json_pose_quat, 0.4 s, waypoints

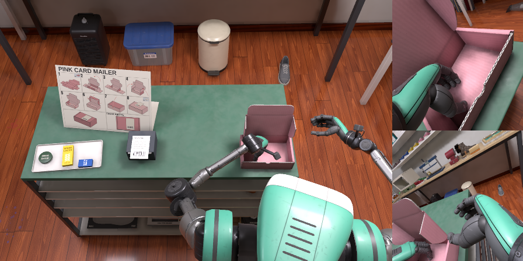R 604 -176 989, 9 92 -38, 99 -11 -1, 46, tips 15 16 124, 21 77 126, 4 77 125, -13 78 122, -28 80 109. L 524 39 860, -9 5 -99, -89 44 11, 42, tips 15 -19 124, 21 -76 125, 5 -75 125, -12 -76 121, -27 -78 109. Base. Camera -267 216 2237, 55 6 -83, 8 -100 -2
{"right": {"position": [0.604, -0.176, 0.989], "rotation": [0.378, -0.620, -0.552, -0.411], "gripper": 0.046, "thumb": [0.015, 0.016, 0.124], "index": [0.021, 0.077, 0.126], "middle": [0.004, 0.077, 0.125], "ring": [-0.013, 0.078, 0.122], "little": [-0.028, 0.080, 0.109]}, "left": {"position": [0.524, 0.039, 0.860], "rotation": [0.026, 0.527, -0.848, -0.046], "gripper": 0.042, "thumb": [0.015, -0.019, 0.124], "index": [0.021, -0.076, 0.125], "middle": [0.005, -0.075, 0.125], "ring": [-0.012, -0.076, 0.121], "little": [-0.027, -0.078, 0.109]}, "base": [0.000, 0.000, 0.000]}

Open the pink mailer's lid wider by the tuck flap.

{"right": {"position": [0.601, -0.178, 1.058], "rotation": [0.359, -0.622, -0.567, -0.403], "gripper": 0.035, "thumb": [0.015, 0.020, 0.124], "index": [0.021, 0.072, 0.126], "middle": [0.004, 0.072, 0.125], "ring": [-0.013, 0.073, 0.122], "little": [-0.028, 0.075, 0.109]}, "left": {"position": [0.522, 0.041, 0.846], "rotation": [0.033, 0.526, -0.847, -0.063], "gripper": 0.046, "thumb": [0.015, -0.019, 0.125], "index": [0.021, -0.084, 0.127]}}
